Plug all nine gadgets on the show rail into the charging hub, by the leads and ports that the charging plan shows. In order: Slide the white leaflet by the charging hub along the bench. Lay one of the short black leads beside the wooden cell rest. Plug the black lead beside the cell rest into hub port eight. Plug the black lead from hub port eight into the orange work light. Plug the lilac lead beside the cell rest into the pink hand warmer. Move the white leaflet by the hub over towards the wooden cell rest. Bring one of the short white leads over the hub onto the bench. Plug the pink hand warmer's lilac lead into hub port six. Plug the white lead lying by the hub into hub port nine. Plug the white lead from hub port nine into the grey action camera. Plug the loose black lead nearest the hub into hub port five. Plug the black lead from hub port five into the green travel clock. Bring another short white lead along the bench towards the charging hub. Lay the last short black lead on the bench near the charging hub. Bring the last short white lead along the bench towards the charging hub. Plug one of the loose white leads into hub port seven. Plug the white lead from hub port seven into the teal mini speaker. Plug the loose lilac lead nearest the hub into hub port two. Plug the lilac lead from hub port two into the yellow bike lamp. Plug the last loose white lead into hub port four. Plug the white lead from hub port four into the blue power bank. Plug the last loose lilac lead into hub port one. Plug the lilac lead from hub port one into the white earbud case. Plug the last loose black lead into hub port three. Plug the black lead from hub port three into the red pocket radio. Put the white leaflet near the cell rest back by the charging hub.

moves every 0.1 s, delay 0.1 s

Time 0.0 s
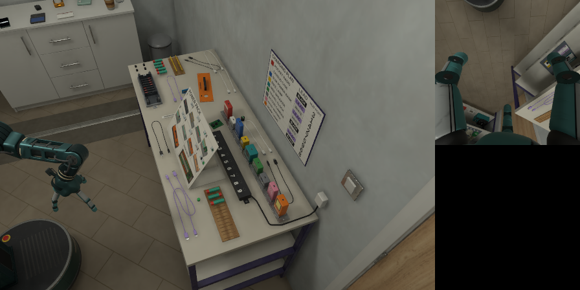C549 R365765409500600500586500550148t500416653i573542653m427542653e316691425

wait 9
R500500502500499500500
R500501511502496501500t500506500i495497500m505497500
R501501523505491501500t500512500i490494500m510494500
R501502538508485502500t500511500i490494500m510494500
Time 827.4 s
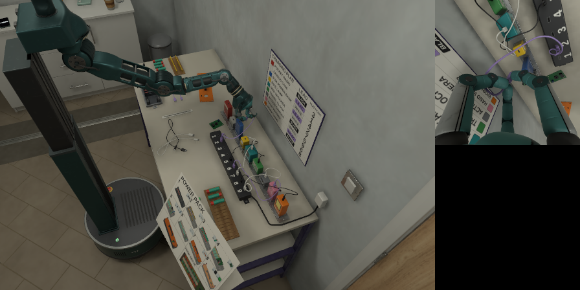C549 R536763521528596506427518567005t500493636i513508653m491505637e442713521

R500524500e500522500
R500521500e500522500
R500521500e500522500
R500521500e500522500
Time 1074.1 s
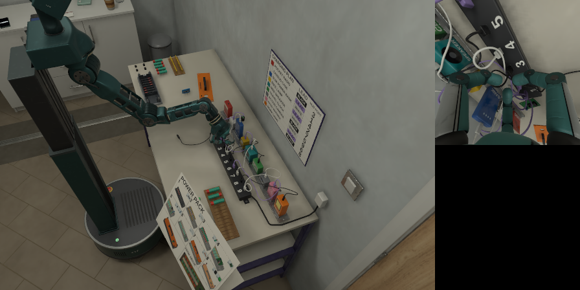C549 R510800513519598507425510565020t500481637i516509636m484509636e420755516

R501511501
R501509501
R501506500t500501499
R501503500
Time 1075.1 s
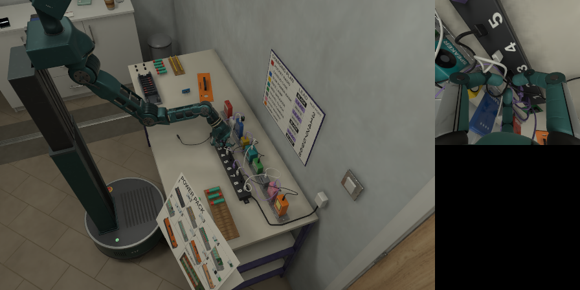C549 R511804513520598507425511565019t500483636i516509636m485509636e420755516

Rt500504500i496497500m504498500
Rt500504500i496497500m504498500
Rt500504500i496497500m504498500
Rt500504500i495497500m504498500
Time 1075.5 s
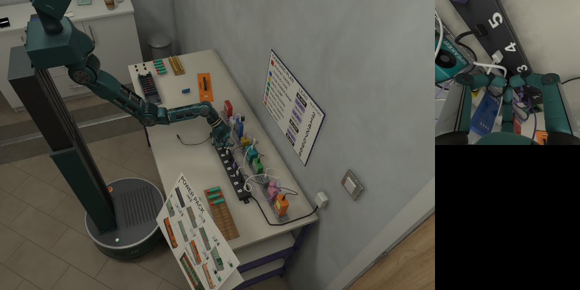C549 R511804513520598507425511565007t500489636i511506637m490506636e420755516

Rt500504500i496497500m504498500
Rt500505500i500500499m504498500
Rt500501500i500500499m505497500
Rt500500499m506497499
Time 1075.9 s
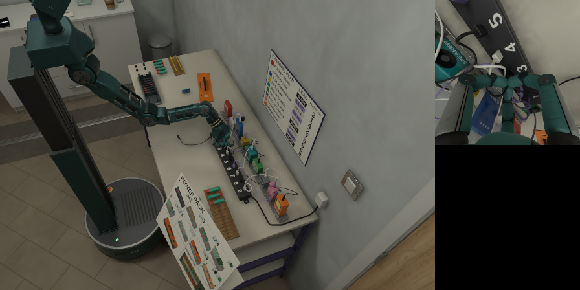C549 R511804513520598507425511565001t500491637i508505638m492504638e420755516

Rt500505496i494497496m506497495
hold
hold
Ri494497496
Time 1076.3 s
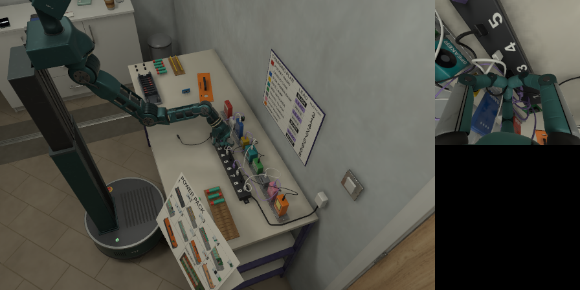C549 R511804513520598507425511565001t500491637i508505637m493504637e420755516

Ri494496496m507496495
Rt500506496i493496495
Ri492496495m508495494
Rt500507495i492495494m509495493
Ri491495494
Rt500508495i491495493m510494492
R500502500i490494493
R500505500i490494492m511494491
R499508500t500506496i493496495m507496494
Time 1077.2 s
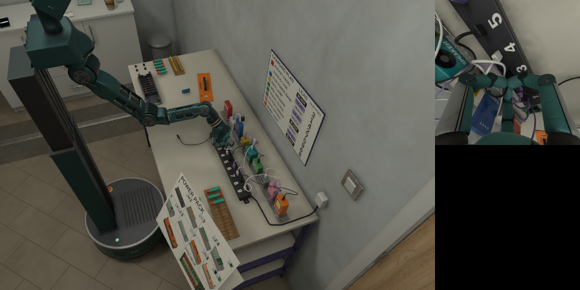C549 R510804513520598507425511565000t500492636i507504636m493504637e420755516

R498511500t500504498i495497497m505497497
R497513500
R497514500
R497515500
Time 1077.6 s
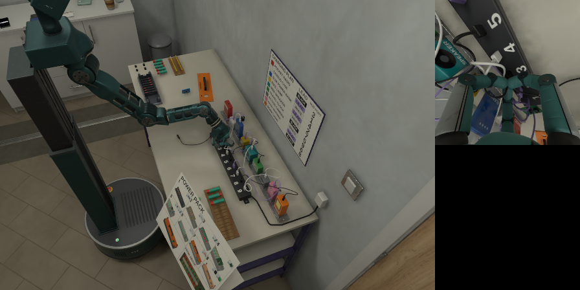C549 R510805513521598507425512565000t500492636i507504636m493504636e420756516

R499516499
R499517498
R499517499
hold
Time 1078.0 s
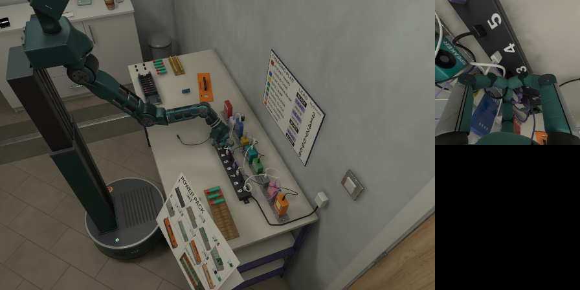C549 R510805513522597507425512565000t500492635i507504635m493504635e420756516

R498517500
hold
hold
hold
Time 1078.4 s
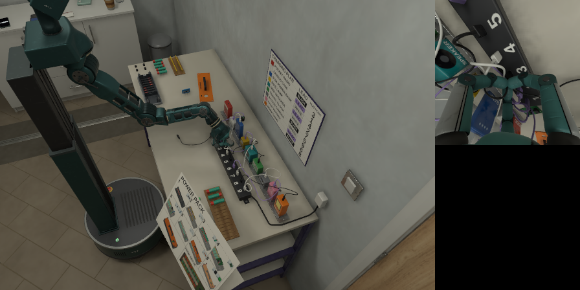C549 R510805513522597507425512565000t500492635i507504635m493504635e420756516

hold
R499512500
R499506500
R500503500
R501500500
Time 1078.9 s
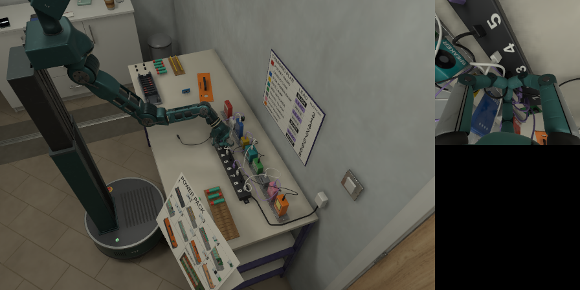C549 R510805513520598507425511565000t500492636i507504636m493504636e420756516

R501499500
R501498500i495497497
Rt500505497i494497496m506497496
Ri494496495m507496495
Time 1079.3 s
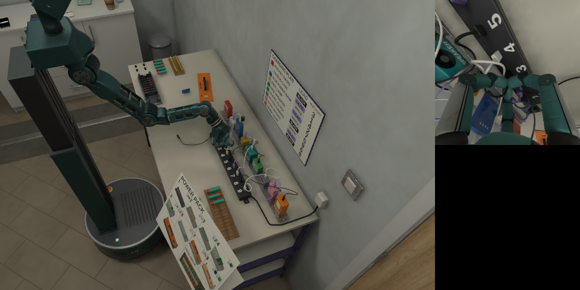C549 R510804513519598507425510565000t500492637i508504637m493504637e420756516

Rt500506496
R500499500i492496494m508495494
Rt500507495m509495493
Ri491495493m510494492
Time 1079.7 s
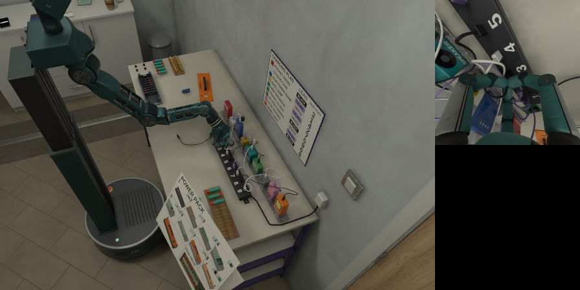C549 R510804513519598507425510565000t500492637i507504637m493504637e420756516

Rt500508495
Rt500508494i490494492m511494491
Rt500509494
Rm512493491
Ri490494492
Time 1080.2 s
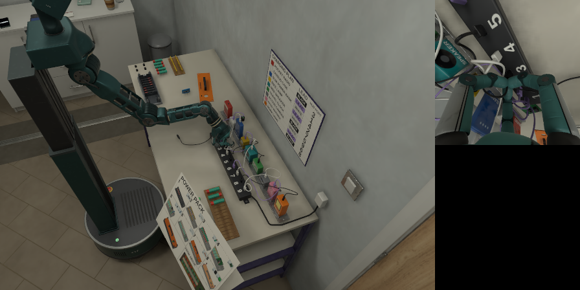C549 R510804513519598507425510565000t500492637i507504637m493504637e420756516

R501500501t500506495i492495493m509495492
R501502501t500499497i499500496m501499496
Rt500492499i506504499m494503499
R500502500t500491500i508505500m492504500
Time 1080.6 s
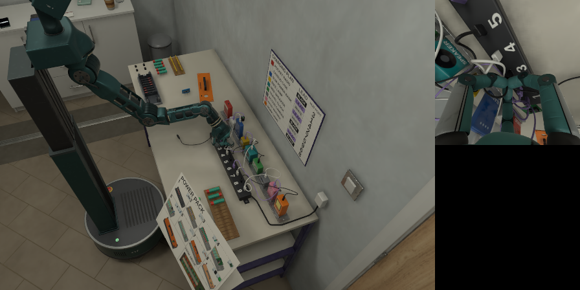C549 R510804513520598507425511565001t500491636i508504635m492504636e420755516

Rt500492501i508505502m492505501
Rt500497501i504502502m496503501
hold
hold
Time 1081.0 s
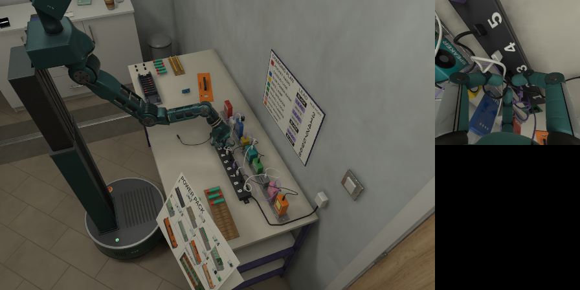C549 R510804513520598507425511565019t500483636i515509637m485509637e420755516

R499498500
R499495500
R498490499
R497486499
R496480498
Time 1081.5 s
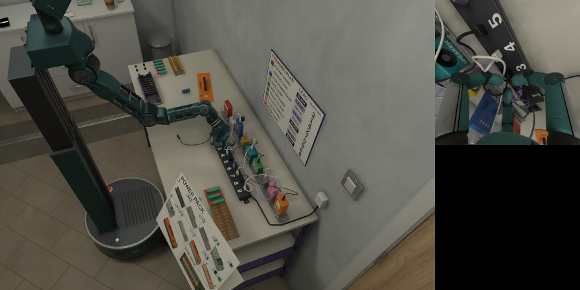C549 R510802513520598507425511565018t500483637i515509637m485509637e420756516

R495474498
R493468497
R493466498
R495477499
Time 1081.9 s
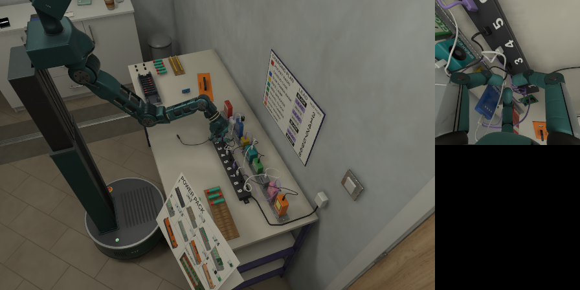C549 R508792512520598507425511565018t500483637i515509637m485509637e420756516

hold
hold
hold
hold
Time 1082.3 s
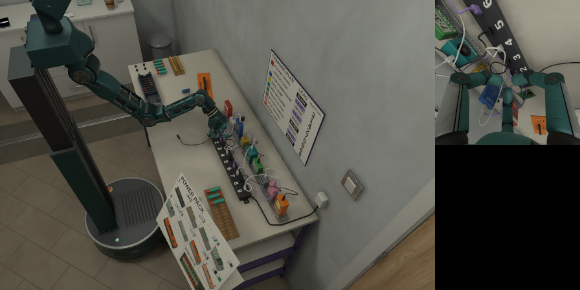C549 R506786512520598507425511565018t500483637i515509637m485509637e420755516

R500499500
R500495500e500495499
R500488500e500488499
R500480500e500481500
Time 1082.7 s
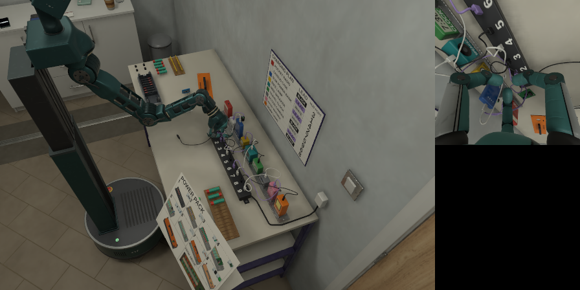C549 R507785512520598507425510565018t500483637i515509637m485509637e421755516

R500474500e501477500
R500473500e501476500
R500476500e501477500
R500478500e500478500
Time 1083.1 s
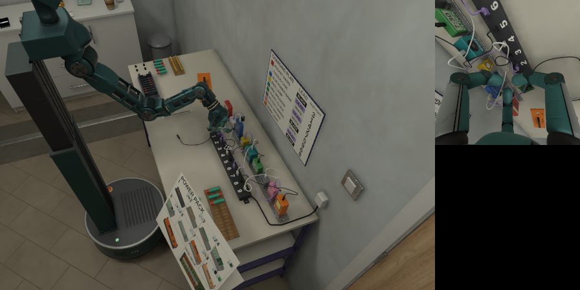C549 R507774512520598507425511565018t500483637i515509637m485509637e421746516

R500479500e500478500
R500478500e500478499
R500481500e499479499
R500487500e498482499
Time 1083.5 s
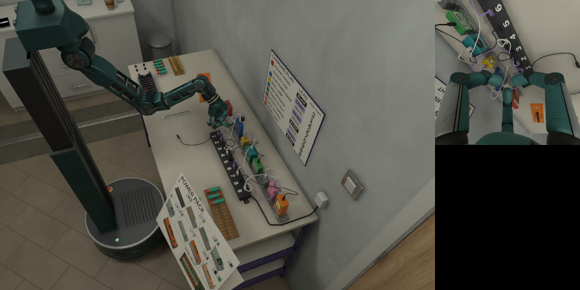C549 R507765512520598507425510565018t500483637i515509637m485509637e421737516

hold
hold
R500500500
hold
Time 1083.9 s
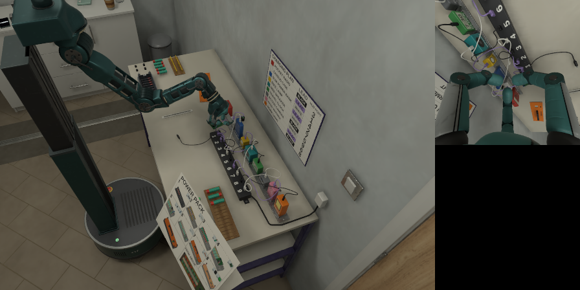C549 R507763512519598507425510565018t500483637i515509637m485509637e420732516

R500499500
R497501501500501501500t500501500i499500500m501499500
R488505503501504503500
R476511507501508506500
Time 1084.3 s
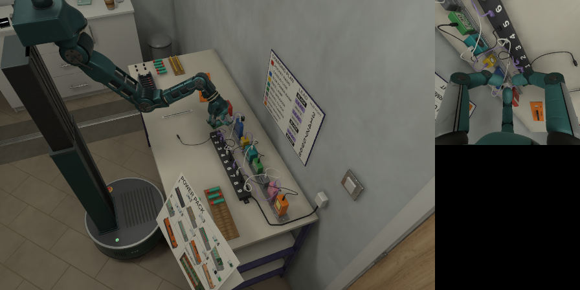C549 R506763512519598507425510566018t500483637i515509637m485509637e420732516

R464517511501512508500
R456522514501516510500
R453525516501517511500
R453527517501517511500
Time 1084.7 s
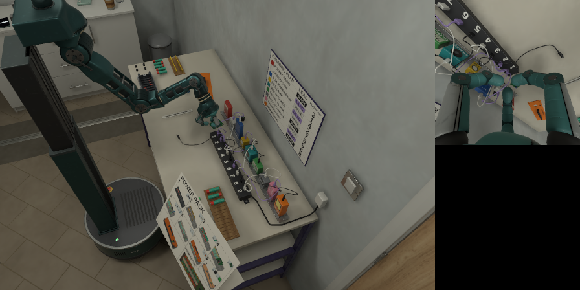C549 R490771517508599506439500579016t500484637i515508637m486508636e414736518

R455529517501517511500
R457532517500517510500
R459534517500517510500
R460535518500517509500
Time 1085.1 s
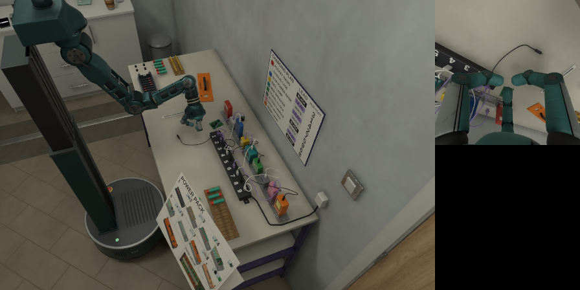C549 R471784524496600506460493591016t500484637i515508637m486508636e405741521

R462536518499516508500
R465537518499515507500
R471533515499513505500
R478527513499511504500
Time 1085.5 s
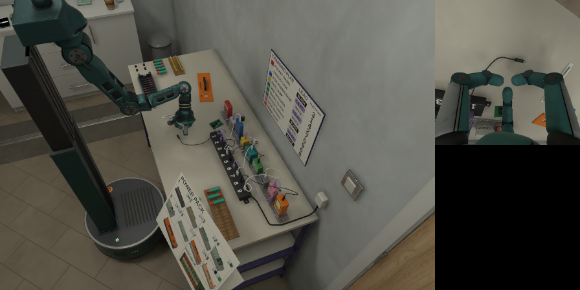C549 R456799532487599507483491598016t500484637i515508637m486508636e398744523

R484520509500507503500
R490514506500505502500
R494508503
R497503502
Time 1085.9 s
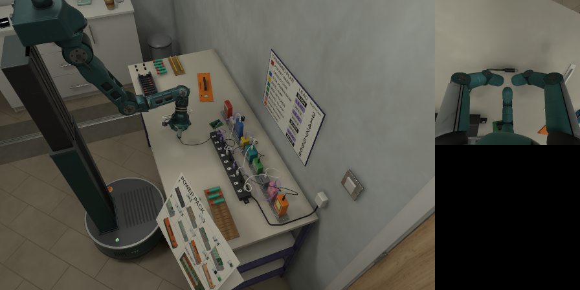C549 R449807535485599508493491599016t500484637i515508637m486508636e396745523

hold
hold
R500500500500501500500
hold
hold
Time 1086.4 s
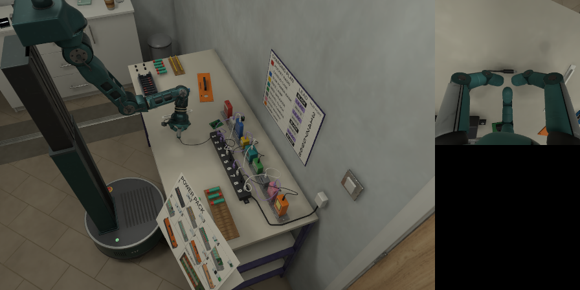C549 R449807535485599508494491599016t500484637i515508637m486508636e396745523

R501503499500506500500
R501507498500512500500
R500508498500514500500
R500508498500514500500
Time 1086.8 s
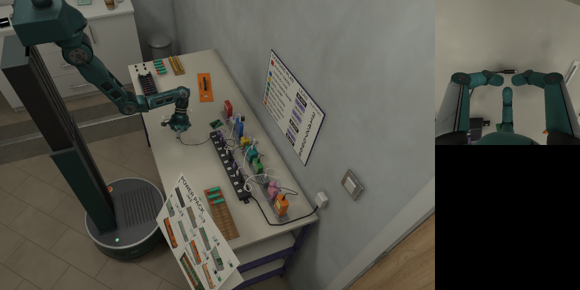C549 R449809535485598509502491600016t500484637i515508637m486508636e397744523

R500508499500515500500
R500509498500515500500
R500509498500515500500
R500508498500515500500
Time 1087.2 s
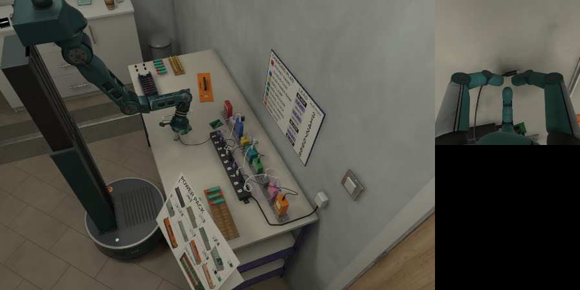C549 R449812535488599512524491597016t500484637i515508637m486508636e399744523

R500509499500516500500
R500510500500516500500
R500509500500514500500
R500506500500510500500
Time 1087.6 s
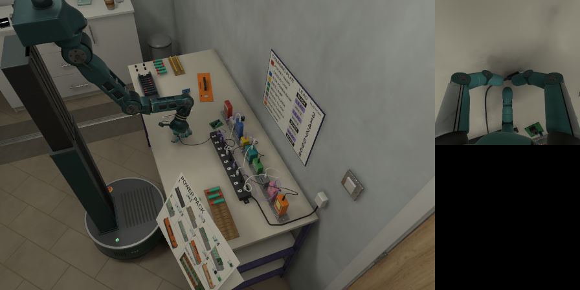C549 R449816534491599514545491589016t500484637i515508637m486508636e401743522

R500504500500506500500
R500503500
R500504500
R500506500
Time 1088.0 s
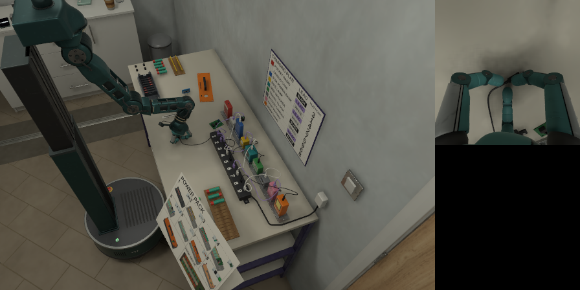C549 R449818534492599515554491584016t500484637i514508637m486508636e402742522

R500509499i500500501
R500511499
R500510499
Ri502501506
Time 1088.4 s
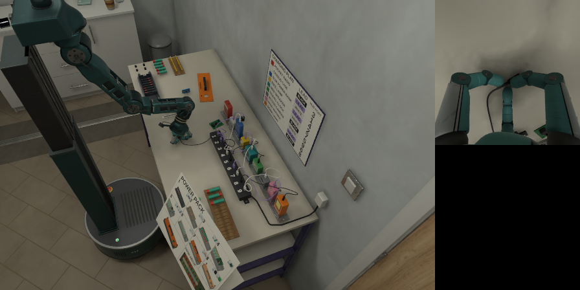C549 R449819534492598516553491584015t500484637i513507632m486508636e403742522

Ri503502508
Ri504502509
Ri504502510
Ri507504510
